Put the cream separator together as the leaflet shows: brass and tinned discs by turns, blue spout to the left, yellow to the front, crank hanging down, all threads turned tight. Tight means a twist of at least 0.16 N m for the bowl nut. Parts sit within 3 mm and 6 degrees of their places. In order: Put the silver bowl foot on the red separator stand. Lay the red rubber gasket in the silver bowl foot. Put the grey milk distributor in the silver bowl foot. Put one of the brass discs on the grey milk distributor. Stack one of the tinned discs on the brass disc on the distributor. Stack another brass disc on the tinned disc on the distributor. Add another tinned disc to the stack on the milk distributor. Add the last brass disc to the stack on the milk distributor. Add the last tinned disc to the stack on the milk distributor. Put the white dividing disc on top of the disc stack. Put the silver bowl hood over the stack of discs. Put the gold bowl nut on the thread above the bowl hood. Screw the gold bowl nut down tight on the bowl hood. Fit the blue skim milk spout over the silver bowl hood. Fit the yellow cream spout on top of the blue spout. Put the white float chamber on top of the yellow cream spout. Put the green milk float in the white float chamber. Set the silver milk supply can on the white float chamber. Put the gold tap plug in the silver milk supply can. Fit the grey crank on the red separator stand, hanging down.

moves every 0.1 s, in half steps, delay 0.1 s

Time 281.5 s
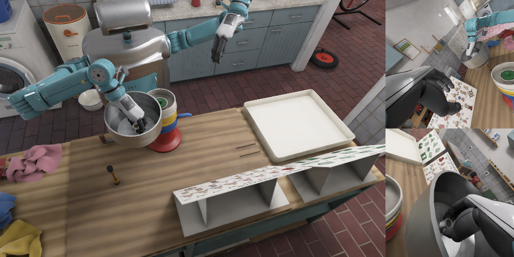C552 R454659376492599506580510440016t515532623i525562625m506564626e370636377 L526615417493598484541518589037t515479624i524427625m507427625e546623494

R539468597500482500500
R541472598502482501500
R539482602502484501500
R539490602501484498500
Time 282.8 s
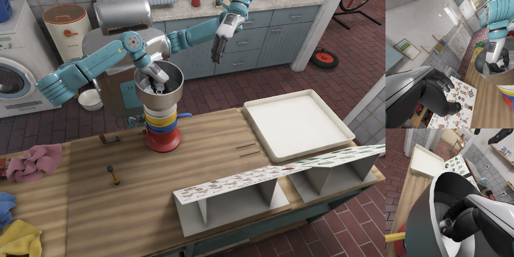C552 R470658417490599504591510461016t515532623i525562625m506564626e394626383 L526615417493598484541518589037t515479624i524427625m507427625e546623495

R497498501496498494500
R496498505492498490500
R495498506488500488500
R497496507489500491500
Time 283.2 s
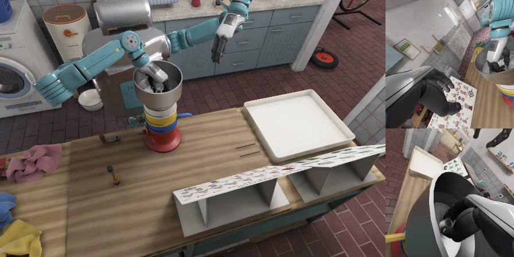C552 R469658418495600500592504461016t515532623i525562625m506564626e393626382 L526615417493598484541518589037t515479624i524427625m507427625e546623495

R498498504494500495500
Rt501523491i497486495m500484492
hold
hold
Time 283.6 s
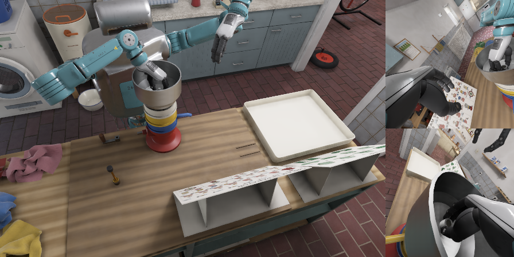C552 R469658418499600496592500461016t515532623i525562625m506564626e392625383 L526615417493598484541518589037t515479624i524427625m507427625e546623495

R500508500
R501520498
R501526498
R500524500
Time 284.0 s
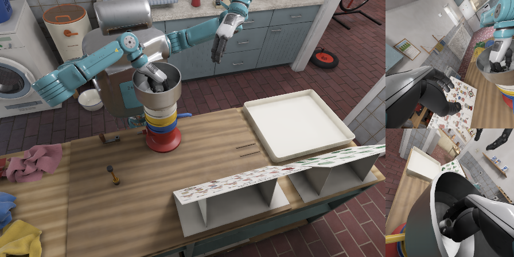C552 R469661418498600496592500461016t515532623i525562625m507564626e392626382 L526615417493598484541518589037t515479624i524427625m507427625e546623495

R499514502499500502500
hold
hold
hold
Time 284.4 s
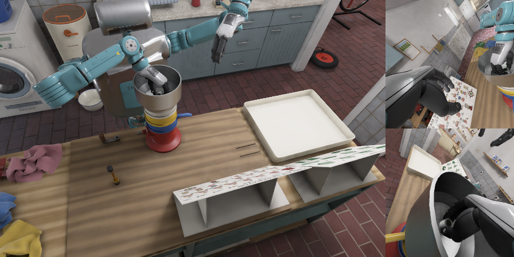C552 R469664418498600496592500461019t515530624i525562625m507565626e393627382 L526615417493598484541518589037t515479624i524427625m507427625e546623495

R500500500t501512497i498493498m500492497
Rt500501500i500499500m500499500
Rt500499500i500501500m500501500
Rt500499500i500502500m500502500
Rt500499500i500502500m500502500
Rt500498500i500503500m500502500
Rt500494500i499507500m500505499
Ri499506500m500504499
Rt501496500i499503500m500502499
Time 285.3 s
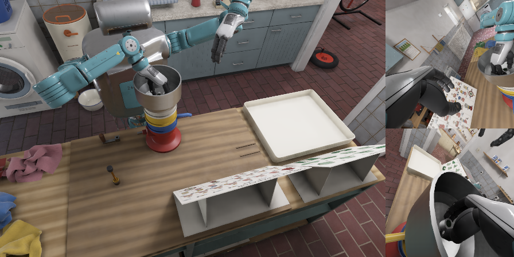C552 R469664418498600496592500461028t514526624i525569625m507570626e393627382 L526615417493598484541518589037t515479624i524427625m507427625e546623495

hold
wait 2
R500480500
R500456500e495476511
R500430500e493462519
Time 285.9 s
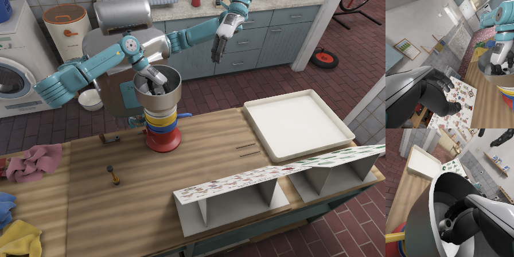C552 R469662418498600496592500461032t515523624i524570625m507570625e393627382 L526615417493598484541518589037t515479624i524427625m507427625e546623495

R500414500
R500408500
R497412497t500497500i500503500m500503500
R486426478505500498500t500496500i500504500m500504500
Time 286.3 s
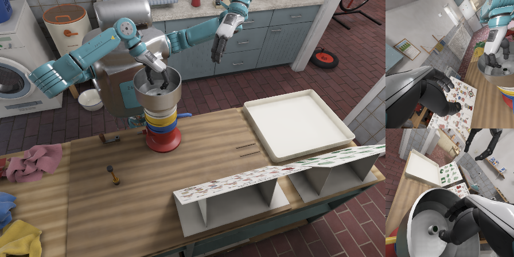C552 R469646418498600496592500461032t515523624i524570625m507570625e392619386 L526615417493598484541518589037t515479624i524427625m507427625e546623495

R473442454511500496500
R454462428514500493500
R443480414517502492500
R438502410519502491500
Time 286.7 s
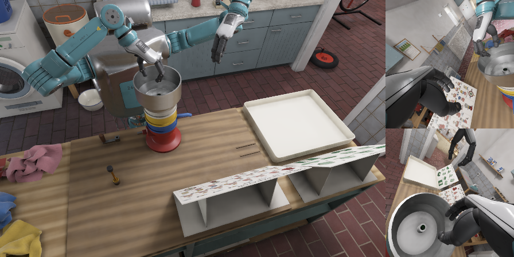C552 R464633410501600502592500461039t515520624i524574625m507574625e385619385 L526615417493598484541518589037t515479624i524427625m507427625e546623495

R437520412519500493500e418558473
R438538414519500493500
R440550420517500492500
R443562423517500492500
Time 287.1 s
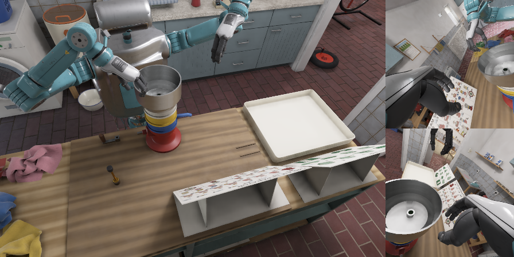C552 R451636391507598516592500461040t515520624i524574625m507574625e368632379 L526615417493598484541518589037t515479624i524427625m507427625e546623495

R447570429519500493500
R449576435519500493500
R451580438517500492500
R454584442517500492500
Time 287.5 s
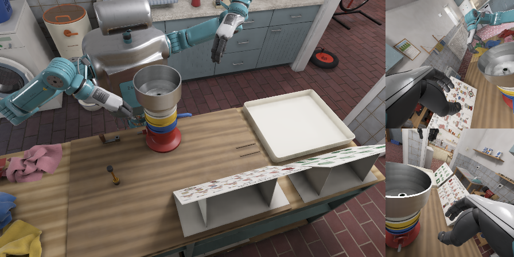C552 R440650377512595529592500461040t515520624i524574625m507574625e353647378 L526615417493598484541518589037t515479624i524427625m507427625e546623495

R457588445519500493500
R460592449519500493500e452540522
R460594453517500492500
R464596455517502492500
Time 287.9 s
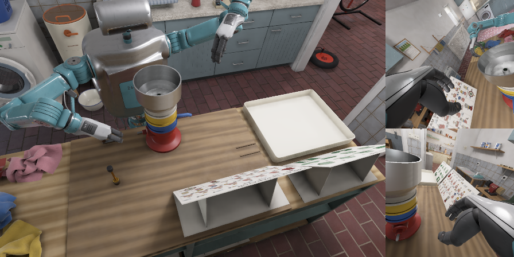C552 R431668366517590541592500461040t515520624i524574625m507574625e342658382 L526615417493598484541518589037t515479624i524427625m507427625e546623495

R466598458517502492500
R470592464513500495500
R476582471510500498500
R484564482
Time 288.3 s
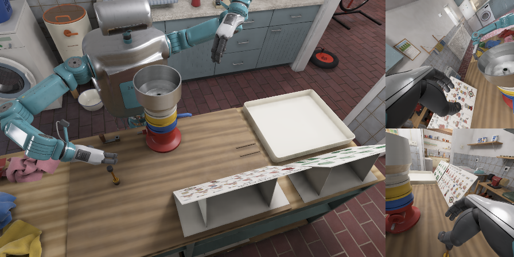C552 R424688357522583551592500461040t515520624i524574625m507574625e337665385 L526615417493598484541518589037t515479624i524427625m507427625e546623494

R492546490
R496524494
hold
R500502500
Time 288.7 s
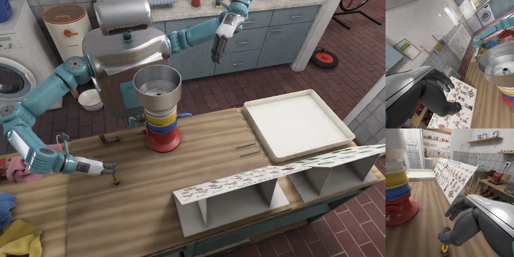C552 R422698354523582553592500460040t515520624i524574625m507574625e337669386 L526615417493598484541518589037t515479624i524427625m507427625e546623494

hold
hold
R498520499
R499538497
R500542496
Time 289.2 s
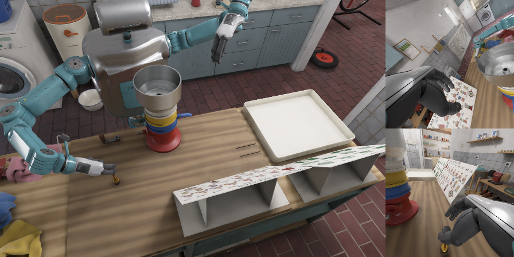C552 R421700354522582553592500460040t515520624i524574625m507574625e337669386 L526615417493598484541518589037t515479624i524427625m507427625e546623494

R499534497
R500518500
R500506500
hold
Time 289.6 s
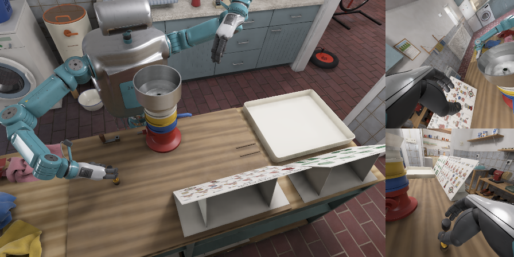C552 R421707354522582553592500460040t515520624i524574625m507574625e337671386 L526615417493598484541518589037t515479624i524427625m507427625e546623494

Rt500503500i500497500m500497500
Rt500505500i500495500m500495500
Ri500495500
Rt500504500i500495500m500495500
Rt500503500i500495500m500495500
